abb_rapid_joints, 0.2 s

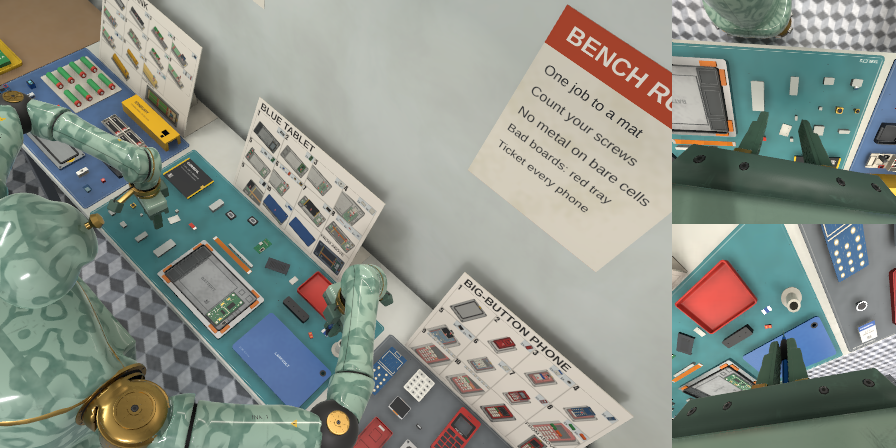R joints 89 51 -84 86 130 -114 -87, 509 -307 116, -17 7 -98, -34 -94 -1, 11. L joints 84 52 -89 122 110 -104 93, 406 210 85, 0 0 -100, 18 98 0, 43. Torso joints 296. Base. Camera 57 -499 1282, 48 27 -84, 68 -72 15
T_ROB_R: MoveAbsJ [88.6,50.6,-84.0,86.4,130.5,-114.4,-86.8], vmax, fine, tool0;
T_ROB_R: g_MoveTo 10.9;
T_ROB_L: MoveAbsJ [84.3,52.4,-88.6,122.4,109.8,-104.2,92.6], vmax, fine, tool0;
T_ROB_L: g_MoveTo 43.1;
Set_torso [295.6];
Set_base [0.0,0.0,0.0];

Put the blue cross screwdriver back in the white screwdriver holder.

T_ROB_R: MoveAbsJ [88.3,49.7,-83.0,78.6,129.8,-115.6,-91.3], vmax, fine, tool0;
T_ROB_R: g_MoveTo 0.0;
T_ROB_L: MoveAbsJ [84.3,52.4,-88.6,122.3,109.8,-104.2,92.6], vmax, fine, tool0;
Set_base [0.0,-0.1,0.0];
